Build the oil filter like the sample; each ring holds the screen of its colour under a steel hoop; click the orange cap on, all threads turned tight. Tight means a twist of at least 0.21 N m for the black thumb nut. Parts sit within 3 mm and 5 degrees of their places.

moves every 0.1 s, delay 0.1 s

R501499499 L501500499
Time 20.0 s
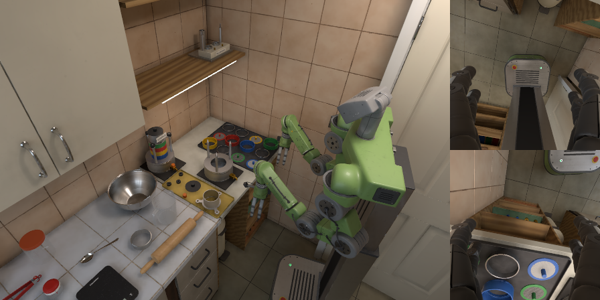C539 R590779580500600500465500406126t518426647i518574647m482574647r482426647e627744518 L542779480500600500536500593126t518574647i518426647m482426647r482574647e589744426

R496500497t500506500i500494500m500494500r500506500 L497501496500499500500
R490502494500499500500t500512500i500489500m500489500r500511500 L491502491500498500500
R478506489500496500500t500511500i500489500m500489500r500511500 L482505480500494499500
R465509482500492499500t500509499i500490499m500490499r500511499 L473508469500488499500
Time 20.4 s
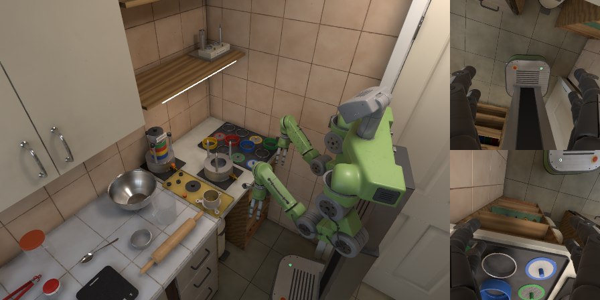C539 R585781578500600500467500406111t518437647i518564647m482564647r482436647e626745518 L538780477501600500532500595126t518574647i518426647m482426647r482574647e588745425

R456509475500489499500t500506500i500496500m500496500r500504500 L468509460499483499500
R454506471500486500500t500505500i500496500m500496500r500504500e486501500 L467509455499479499500
R454502469500485501500t500498501i500494501m500494501r500506501 L471509450498475499500
R454497469500485502500t500509502i500476501m500476501r500524501 L475508448498473499500
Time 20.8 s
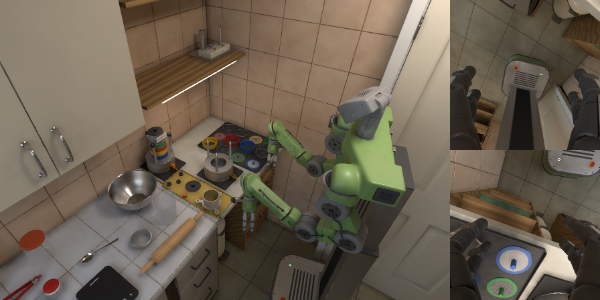C539 R566784567502600500485500401099t518442647i518557647m482557647r482443647e620746519 L524785459503600500503500600126t518574647i518426647m482426647r482574647e585747422

R460496474500488502500t500501500i500498500m500498500r500501500e482496502 L478506447497471499500
R468498481500492501500t500507500i500493500m500493500r500507500e484495502 L481504446497469500500
R478499488500496501500t500498499i500511499m500511499r500489499e488497502 L485503445497468500500
R488500493499498501500t500498499i500507499m500507499r500493499e494500501 L488503444497468500500
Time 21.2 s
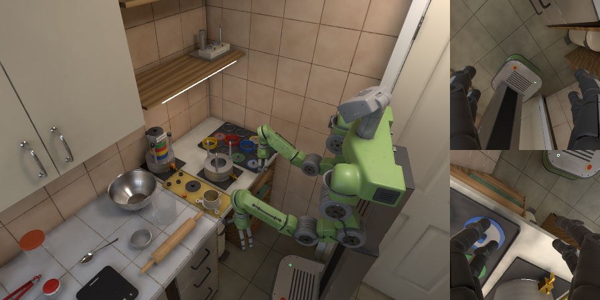C539 R551783558501600501498501400085t518447648i518548648m482548648r482452648e613745519 L516787436505600499460503592126t518574647i518426647m482426647r482574647e584748418

R496500497e498501501 L491501443497467500500e498496491
R500500500500500501500 L495500443496466500500e498496491
R501499500 L499499442496465500500e498499490
L501499443496464500500e497501490
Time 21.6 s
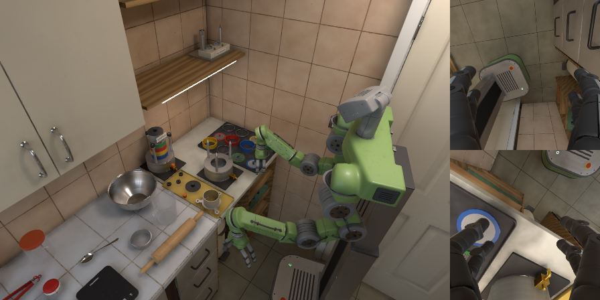C539 R550783558500600500498500400095t518444647i518555647m482555647r482445647e612745520 L513787415507600498426507566126t518574647i518426647m482426647r482574647e583747415

L504498443496464501500e498498490
L507498443496464501500e498498489
L510497444497465501500
L513496444497465501500
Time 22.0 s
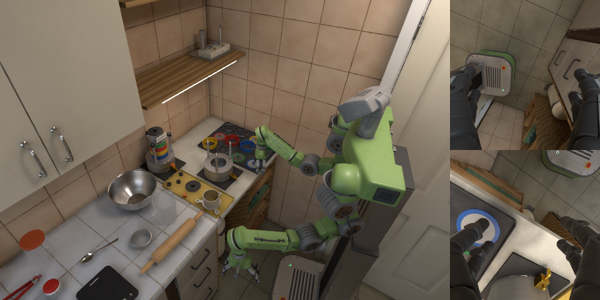C539 R550783558500600500498500400095t518444647i518555647m482555647r482445647e612745520 L515787388507600498401507514126t518574647i518426647m482426647r482574647e582747409

Re500501500 L515495444496464501500e498497488
L518494445496464501500e498497487
Re499501500 L520493446497464501500e499496486
L522494447497464501500e499498485
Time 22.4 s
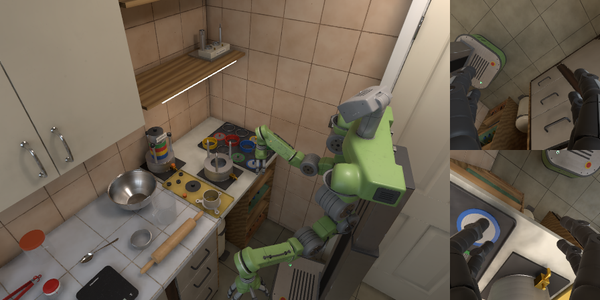C539 R550783558500600500498500400095t518444647i518555647m482555647r482445647e612746520 L522785365507600498408506462126t518574647i518426647m482426647r482574647e581746404

L524493448497465502500e499497484
L527494449497466502500e500498483
L529493451497466502500e501495482
L531493452498466502500e501495481
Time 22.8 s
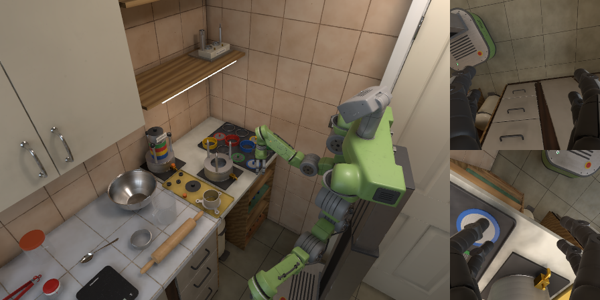C539 R550783557500600500498500400095t518444647i518555647m482555647r482445647e612746520 L533783344505600498438502422126t518574647i518426647m482426647r482574647e581744396

L533493453498466502500
L534494454499467502500
L536493456499469502500
L538494459499471502500
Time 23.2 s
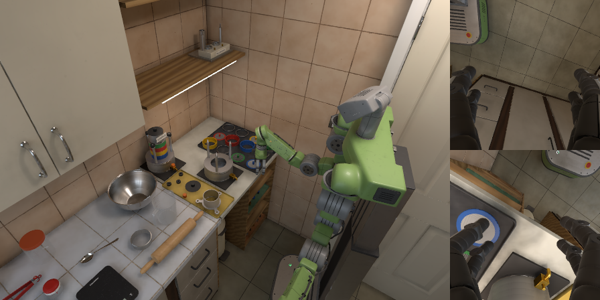C539 R550783557500600500498500400095t518444647i518555647m482555647r482445647e612746520 L545780326503600500476500403126t518574647i518426647m482426647r482574647e582743389

L535495466500476501500
L529496474500483501500
L520497483499490501500
L512499492499495501500
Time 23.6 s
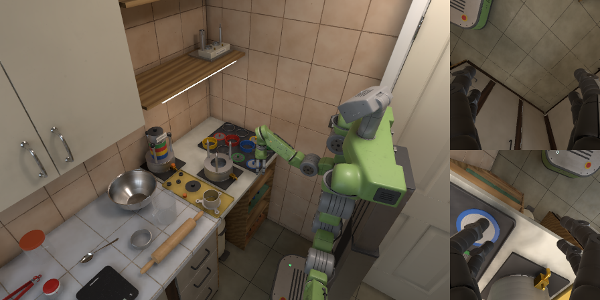C539 R550783557500600500498500400095t518444647i518555647m482555647r482445647e612746520 L558779312500600500509500400126t518574647i518426647m482426647r482574647e585742379

L506499497
hold
hold
hold
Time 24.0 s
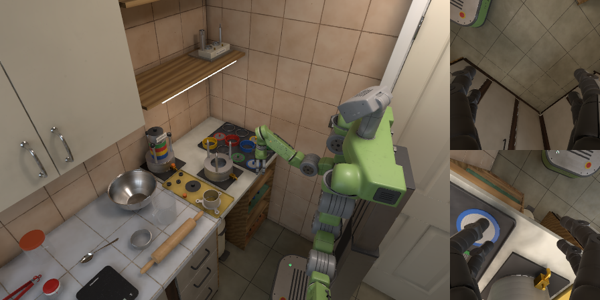C539 R550783557500600500498500400095t518444647i518555647m482555647r482445647e612746520 L560779311500600500510500401126t518574647i518426647m482426647r482574647e585743379

hold
L502499501
R502500501 L502499501500499500500
L502499501
R502499501 L502499501500500500500
hold
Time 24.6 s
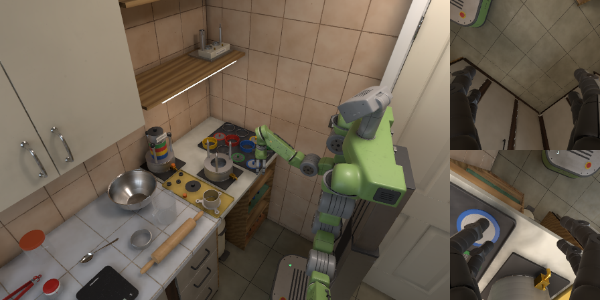C539 R550783558500600500498500400095t518444647i518555647m482555647r482445647e612745520 L560779311500600500511500401126t518574647i518426647m482426647r482574647e586743379

hold
B501499499
B505495496
B513486490
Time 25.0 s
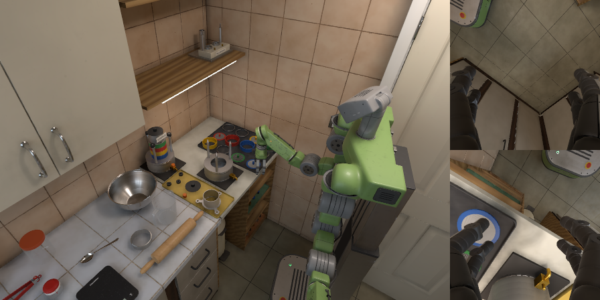C539 R550783558500600500498500400095t518444647i518555647m482555647r482445647e612745520 L560779311500600500510500401126t518574647i518426647m482426647r482574647e585743379

B523476482
R499503506 B531467475
L497496508 B538460470
B542455467
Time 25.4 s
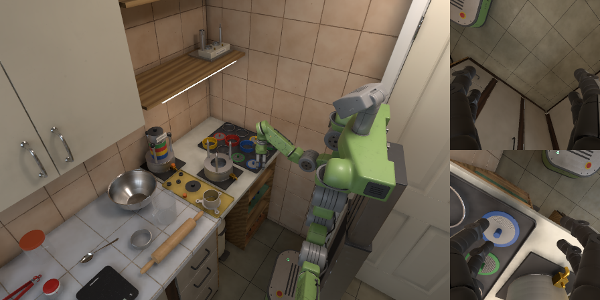C539 R552783576500600501492501400095t518444647i518555647m482555647r482445647e610746538 L547779329500600500505500400126t518574647i518426647m482426647r482574647e574742400

B544453465
B544452464
B542454465
B539458468
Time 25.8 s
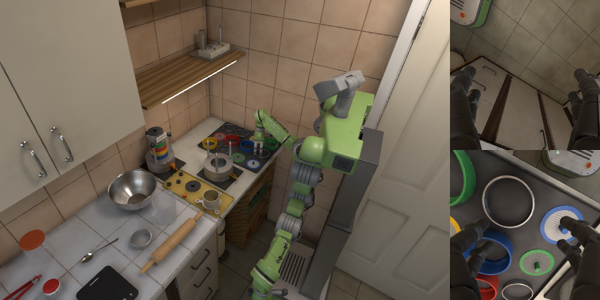C539 R554783610500600500482500402095t518444647i518555647m482555647r482445647e610745566 L524779366500600500494500400126t518574647i518426647m482426647r482574647e559742432

B534463472
B527471478
B519480485
B510490492
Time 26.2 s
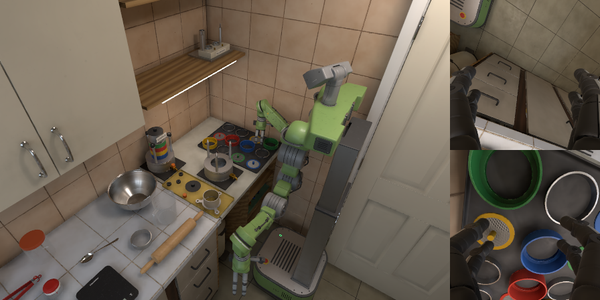C539 R559784633500600500475500403095t518444647i518555647m482555647r482445647e611745581 L512778391500600500487500401126t518574647i518426647m482426647r482574647e552742450

L501502494
hold
hold
hold
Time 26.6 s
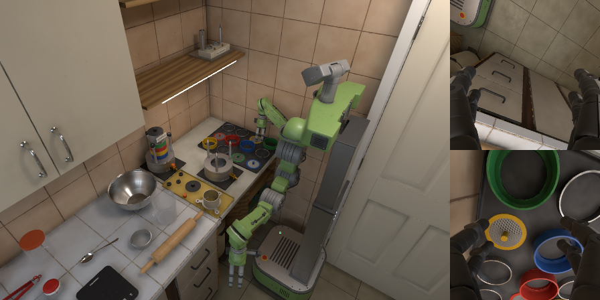C539 R560783636500600500474500403095t518444647i518555647m482555647r482445647e611745584 L510779394500600500486500401126t518574647i518426647m482426647r482574647e551742454

hold
hold
hold
hold
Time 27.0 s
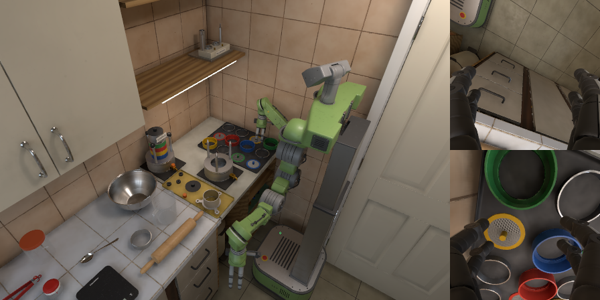C539 R560783637500600500474500403095t518444647i518555647m482555647r482445647e611745584 L509778395500600500486500401126t518574647i518426647m482426647r482574647e551742454

hold
R494499497500499500500
R484500496500497500500e492495502
R469501493500494500500
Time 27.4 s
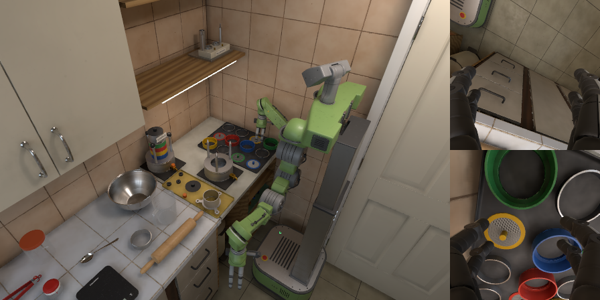C539 R559783636500600500474500403095t518444647i518555647m482555647r482445647e610745585 L510779395500600500486500401126t518574647i518426647m482426647r482574647e551742454

R457501489500490500500
R450501487500488501500
R447500486500487501500
R447501486500487501500
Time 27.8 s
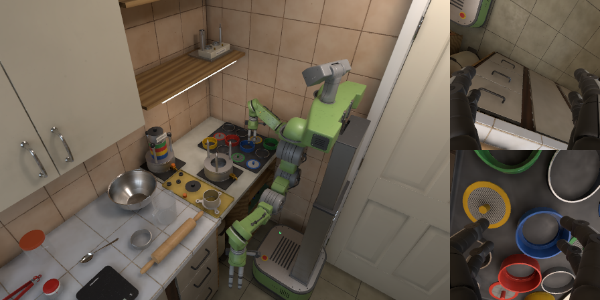C539 R540784631501600500489500401095t518444647i518555647m482555647r482445647e597743588 L509778395500600500486500401126t518574647i518426647m482426647r482574647e551742454

R447501485500486501500
R447501485500486501500
R447501486500486502500
R448503487500487502500
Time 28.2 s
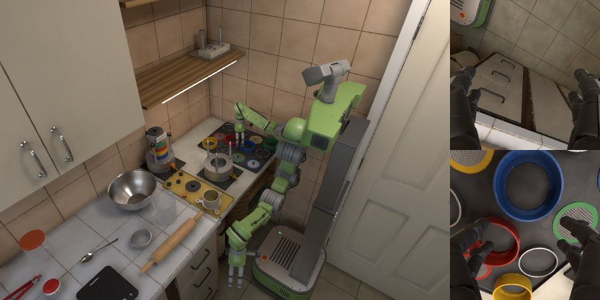C539 R517785625502600500509500400095t518444647i518555647m482555647r482445647e581738591 L509779395500600500486500401126t518574647i518426647m482426647r482574647e551742454

R450505487500488502500
R459507489500491502500e469484500
R471508492500494502500
R485507496
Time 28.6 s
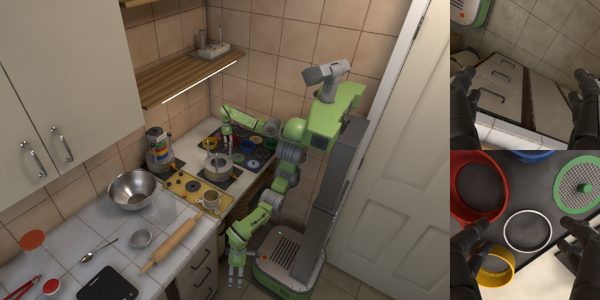C539 R499787620501600500523500403095t518444647i518555647m482555647r482445647e569733591 L509779395500600500486500401126t518574647i518426647m482426647r482574647e551742454

R495505499500499501500
R500503500
hold
hold
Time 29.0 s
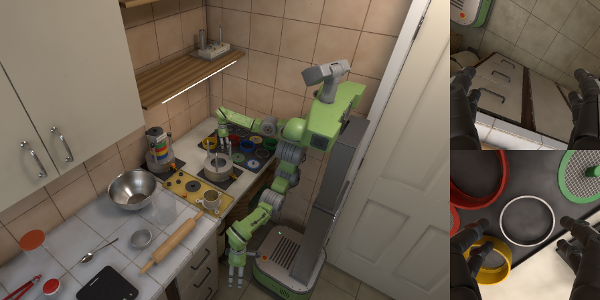C539 R494790619500600500525500403095t518444647i518555647m482555647r482445647e566732591 L510778395500600500486500401126t518574647i518426647m482426647r482574647e551742454

hold
R502503500501501501500
R503506499501503501500
R505509498500504500500
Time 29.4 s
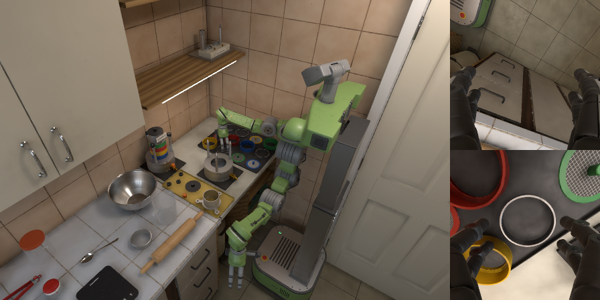C539 R494791619500600500524501403095t518444647i518555647m482555647r482445647e566732591 L509779395500600500486500401126t518574647i518426647m482426647r482574647e551742454

R505510498500504500500
R503508499500503500500
R502505499
R502506500500501500500
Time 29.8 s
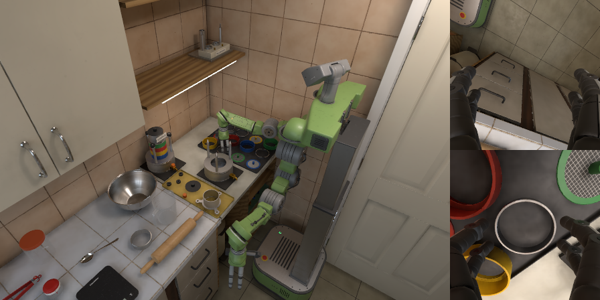C539 R495794618500600500519500402095t518444647i518555647m482555647r482445647e567735590 L509779395500600500486500401126t518574647i518426647m482426647r482574647e551742454

R502509500t500505500i500498500m500498500r500502500
R502508500t500507500i500496500m500496500r500504500
R502506500i500496500m500496500r500504500
Ri500496500m500496500r500504500
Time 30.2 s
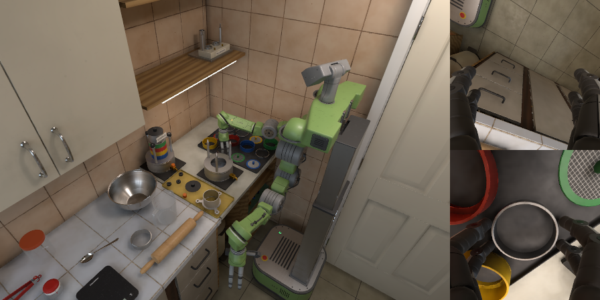C539 R495798618500600501519500402087t518450647i518552647m482552647r482448647e568737590 L509779395500600500486500401126t518574647i518426647m482426647r482574647e551742454

Rt500496500i500495500m500495500r500504500
R501499500m500501500r500504500
Rt500504500i500491500m500490500r500509500
Rt500520499i500473497m500472497r500528497
R501498500t500532496i500456491m500455491r500545491
R502493500t500532495i500453489m500453489r500549489
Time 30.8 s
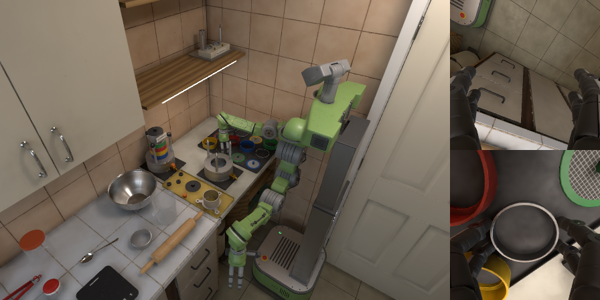C539 R495798618500600501519501402081t519451647i518548647m482548646r482450646e568737590 L509779395500600500486500401126t518574647i518426647m482426647r482574647e551742454

R503487497t500529496i500457490m500456491r500546490
R509483488t499526497i500462493m500462493r500540493
R518482477500499500500t499521498i500468495m500468495r500534495
R530483469500498500500t499516499i500475497m500475497r500527497
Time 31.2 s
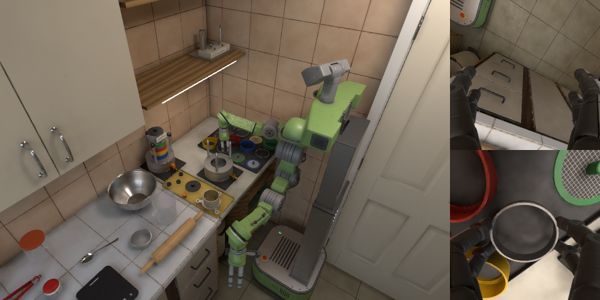C539 R496794616500600501519501402080t519451647i518547647m482548647r482450646e569737589 L509779395500600500486500401126t518574647i518426647m482426647r482574647e551742454

R539485466500498500500t499513500i500479499m500479499r500523499
R546488467499498500500t500511500i500482499m500482499r500520499
R550492471499497499500t500510500i500484499m500484499r500518499
R552497473i500483499m500483499r500519499
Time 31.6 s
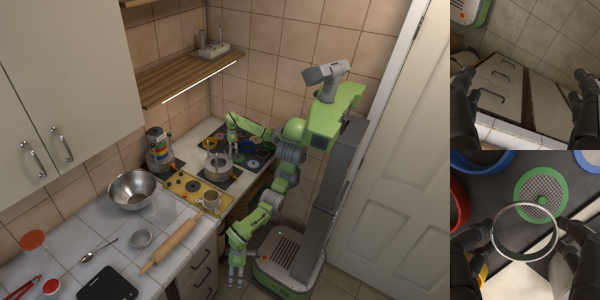C539 R511788603498600501521501402081t519451647i518548647m482548647r482450647e584744580 L509779395500600500486500401126t518574647i518426647m482426647r482574647e551742454

R552500474499498499500t499511500i500482499m500482499r500521499
R550502474499498499500
R547503473500498499500
R538504477t500512500i500481499m500481499r500522499
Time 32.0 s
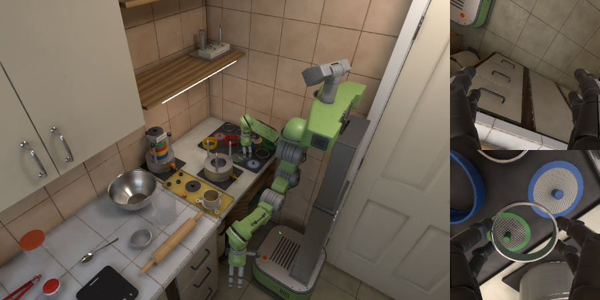C539 R532787592498600501525501403081t519450647i518548647m482548647r482450647e604748573 L509779395500600500486500401126t518574647i518426647m482426647r482574647e551742454

R528505482
R516505489
R508504494
R503502498499499499500
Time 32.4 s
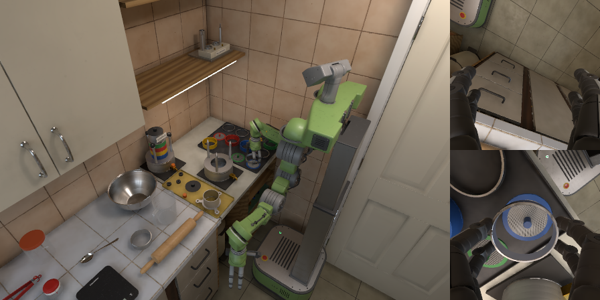C539 R544789584499600501526501403081t519451647i518548647m482548647r482450647e617751569 L510778395500600500486500401126t518574647i518426647m482426647r482574647e551742454

hold
hold
R502500500
R502503500500500499500t499512500i500480499m500480499r500523499
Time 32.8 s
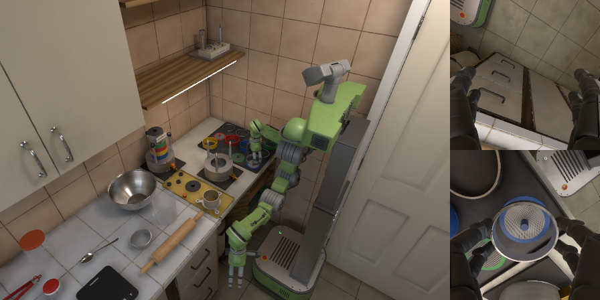C539 R544790583499600500527500404081t519451647i518548647m482548647r482450647e617751569 L509779395500600500486500401126t518574647i518426647m482426647r482574647e551742454

R502507501
R502510501
R502511501
R501511500t500513499i501479498m501479498r501524498
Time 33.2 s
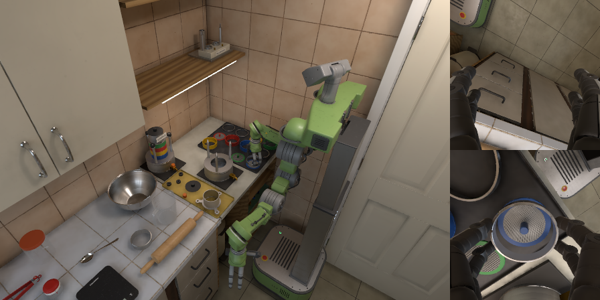C539 R544792583501600500526500404081t519451647i518548647m482548647r482450647e617752569 L509779395500600500486500401126t518574647i518426647m482426647r482574647e551742454

R501511500t500510500i500484499m500484500r500518500
R501508500t500503500i500495500m500495500r500506500
R502505500t500499500i500501500m500501500r500499500
R501502501t500499500i500501500m500501500r500499500
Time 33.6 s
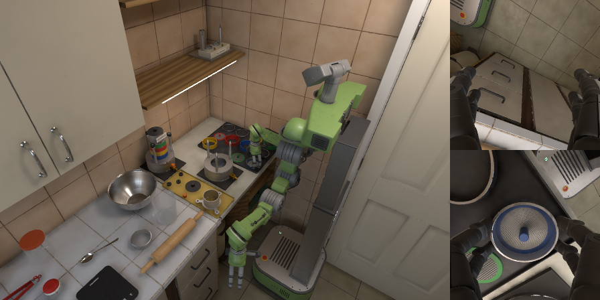C539 R544797583500600500527500404083t519450647i518548647m482549647r482449647e617755569 L509779395500600500486500401126t518574647i518426647m482426647r482574647e551742454

Rt500498500i500502500m500502500r500498500
Rt500498500i500502500m500502500r500498500
Rt500495500i500505500m500505500r500495500
Rt500496500m500504500r500496500
Rt500498500r500499500
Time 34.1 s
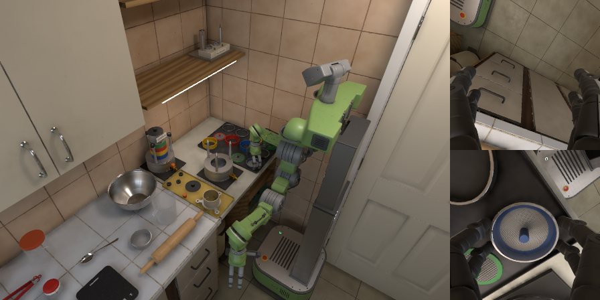C539 R544798583500600500527500404091t519445647i518553647m482553647r482445647e617755569 L509779395500600500486500401126t518574647i518426647m482426647r482574647e551742454

R502498500
R502496500
R501494500i500502500
R501491500
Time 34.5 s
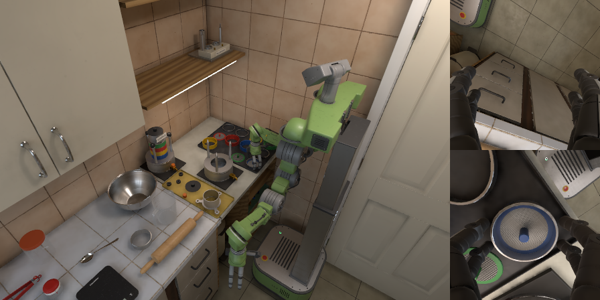C539 R545797583500600500527500404094t519445647i518554647m482555647r482445647e617755569 L509779395500600500486500401126t518574647i518426647m482426647r482574647e551742454

R501487500
R501484500500501500500t500504500i500498500m500498500r500503500
R500483501501504501500t500509500i500492500m500492500r500509500
R500484502501507502500t500512500i500489500m500488500r500512500
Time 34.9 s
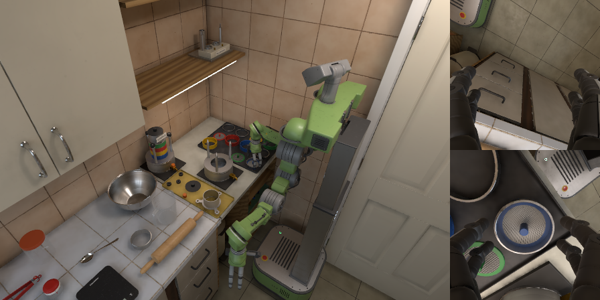C539 R544791583500600501525501403092t519447647i518554647m482554647r482446647e617751569 L509779395500600500486500401126t518574647i518426647m482426647r482574647e551742454

R500487502501510502500i500489500m500488500r500512500
R500490502502512503500t500505500i500489500m500488500r500512500
R499492501502515504500t500503500i500489500m500488500r500512500
R499494502502518504500t500504500i500488500m500488500r500512500
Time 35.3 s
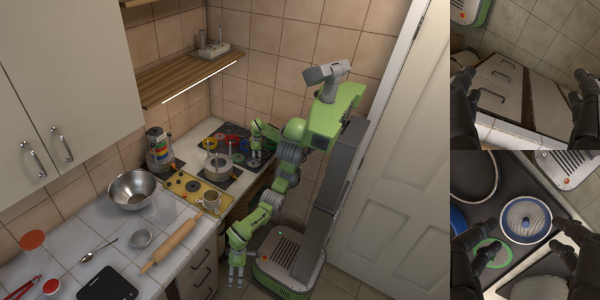C539 R544786584496600503510504401068t519457647i518541647m482540647r482461647e617751568 L509779395500600500486500401126t518574647i518426647m482426647r482574647e551742454

R499495502501520505500t500506500i500488500m500488500r500512500
R498495502501521506500t500511500i500488500m500488500r500512500
R499497502501522506500t500512500i500487500m500488500r500511500
R499498501501521506500t500512500i500494500m500495500r500505500
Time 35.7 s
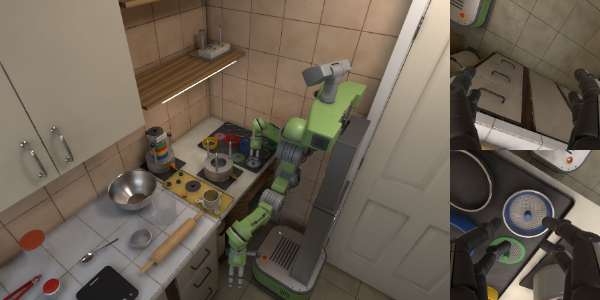C539 R543784585490599507480505402045t519466647i518527647m482526647r482475647e618755568 L509779395500600500486500401126t518574647i518426647m482426647r482574647e551742454

R499499501500519506500t500512500i500494500m500495500r500504500
R499500502500518506500t500508498i500488497m500488497r500511497
R499501502500515505500t500502500i500497500m500498500r500502500
R500502502500512504500t500505499i500494499m500495499r500505499
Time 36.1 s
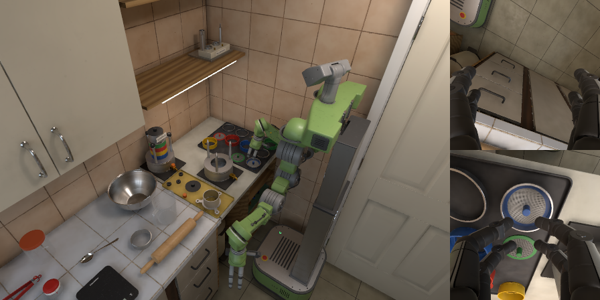C539 R542784585485598510456503410025t519479647i518519647m482519646r482481646e618758568 L509779395500600500486500401126t518574647i518426647m482426647r482574647e551742454

R500504502500509503500t500501501i500504501m500504501r500496501
R500506501500507503500
R500506501r500497501
R501504500
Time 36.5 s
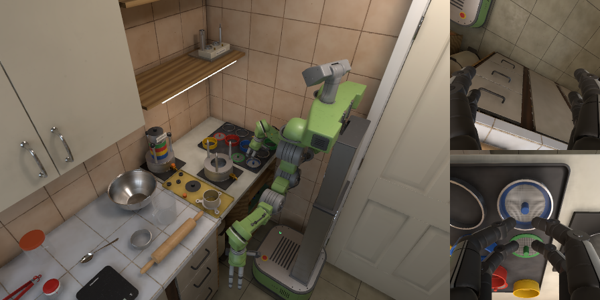C539 R541786586482597513443500418022t519481647i518518646m482518646r482481646e619762568 L509779395500600500486500401126t518574647i518426647m482426647r482574647e551742454

R501503501500500500500m500501500
hold
R501501500
hold
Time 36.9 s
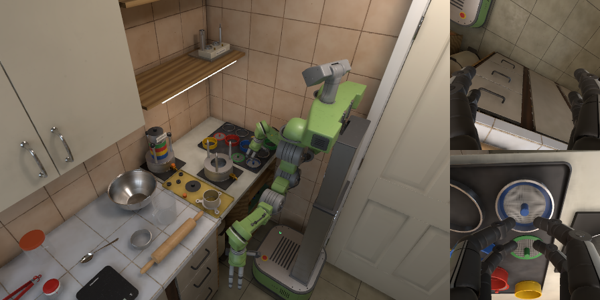C539 R541787586482597513443500418023t519480647i518519647m482519646r482480647e619763568 L509779395500600500486500401126t518574647i518426647m482426647r482574647e551742454

hold
hold
R501506501
R501512501
R501517501
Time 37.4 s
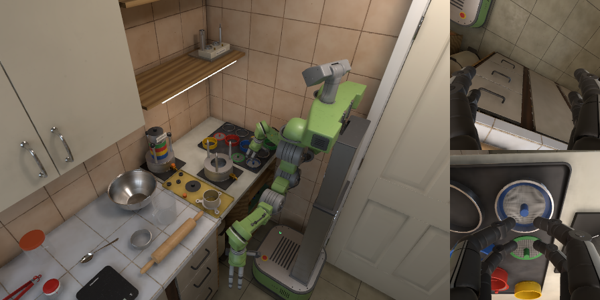C539 R541788586482597513443500418023t519480647i518519647m482519646r482480647e620763568 L509779395500600500486500401126t518574647i518426647m482426647r482574647e551742454

R501517501t500504500i500497500m500498500r500503500
R501513501t500506500i500495500m500496500r500505500
R501508500t500506500i500495500m500496500r500505500
R501503500t500506500i500495500m500495500r500505500
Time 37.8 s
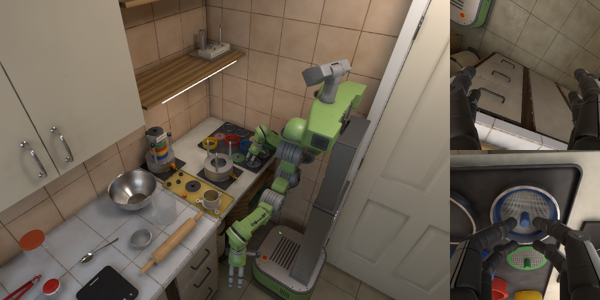C539 R541795586482597513443500418016t519485647i518516647m482517646r482483647e621767567 L509779395500600500486500401126t518574647i518426647m482426647r482574647e551742454

Rt500501500i500495500m500495500r500505500
R501500500499500500500t500502499i500499500m500499500r500501500
Rt500511495i500486494m500488495r500513494
R501500501t500520490i500475487m500477488r500523487
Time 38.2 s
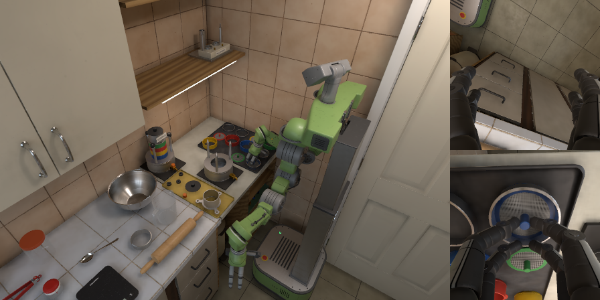C539 R541795586482597513443500418012t519486647i518514647m482513646r482488647e622767567 L510779395500600500486500401126t518574647i518426647m482426647r482574647e551742454

Rt500521489i500473485m500476486r500524486
Rt500519491i500473486m500482490r500518490
Ri500474487m500484492r500516492
hold
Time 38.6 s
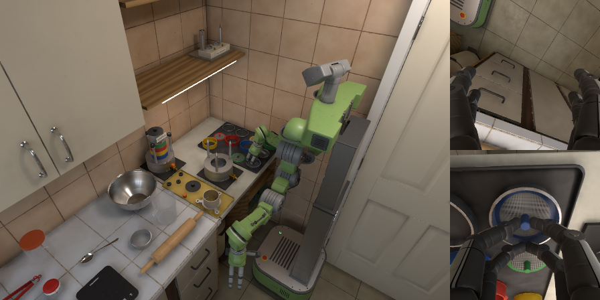C539 R541796586482598512443500418008t519489646i518512646m482506643r482495643e622767567 L509779395500600500486500401126t518574647i518426647m482426647r482574647e551742454

Rt499517492i500475487
Ri500476488m500485492r500515492
Rt500516493i500477489m500486493r500514493
Rt500515493i500478489r500513493
R501499501i500478490m500487494r500513494
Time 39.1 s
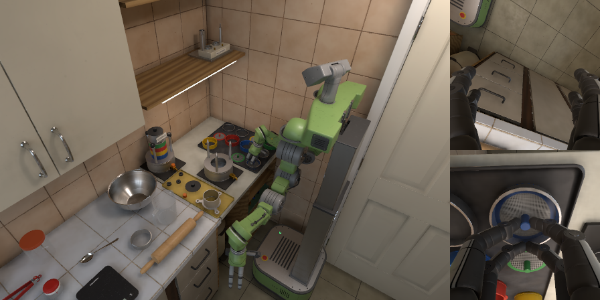C539 R541796586482598512443500418008t519489646i518513646m482506643r482495643e622767567 L509779395500600500486500401126t518574647i518426647m482426647r482574647e551742454

R501496501t500514493i500479490m500488494r500512494
R501491501t500514494i500480491m500489495r500511495
R499485507
R495480517t500513494i500481491r500510495
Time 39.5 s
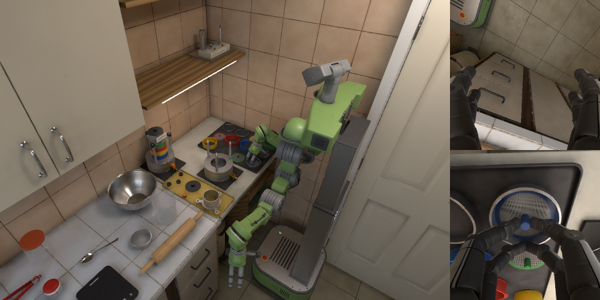C539 R541792587482598512443500418008t519489646i518513646m482506644r482495643e620766568 L509779395500600500486500401126t518574647i518426647m482426647r482574647e551742454

R491477530m500490495
R488476540t500513495i500482492r500509496
R486481547t500512495m500491496
R485488550
